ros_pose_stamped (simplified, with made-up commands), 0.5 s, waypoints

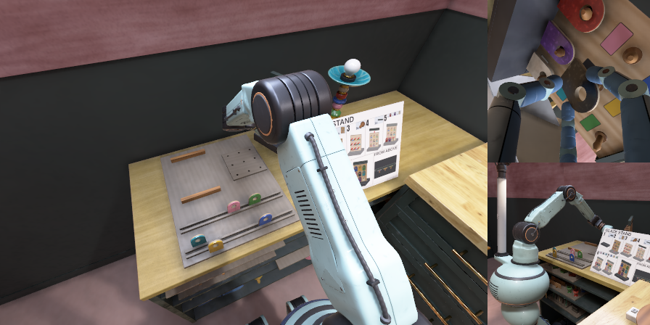R 619 -209 153, 21 -83 -52, 30 -45 84, 38, tips 0 -17 147, 29 15 150, -28 15 149. Base. Camera 45 180 697, 61 -25 -75, -38 -92 0
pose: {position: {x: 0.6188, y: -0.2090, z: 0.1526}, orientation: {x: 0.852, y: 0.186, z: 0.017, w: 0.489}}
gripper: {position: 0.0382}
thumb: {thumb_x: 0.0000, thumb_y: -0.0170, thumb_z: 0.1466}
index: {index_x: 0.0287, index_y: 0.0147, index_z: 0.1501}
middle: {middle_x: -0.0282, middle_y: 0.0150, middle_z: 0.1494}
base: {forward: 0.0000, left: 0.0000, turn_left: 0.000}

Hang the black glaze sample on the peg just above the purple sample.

pose: {position: {x: 0.6306, y: -0.2335, z: 0.1590}, orientation: {x: 0.852, y: 0.192, z: 0.041, w: 0.486}}
gripper: {position: 0.0232}
thumb: {thumb_x: 0.0000, thumb_y: -0.0171, thumb_z: 0.1467}
index: {index_x: 0.0228, index_y: 0.0144, index_z: 0.1490}
middle: {middle_x: -0.0224, middle_y: 0.0140, middle_z: 0.1482}
base: {forward: 0.0000, left: -0.0002, turn_left: 0.000}
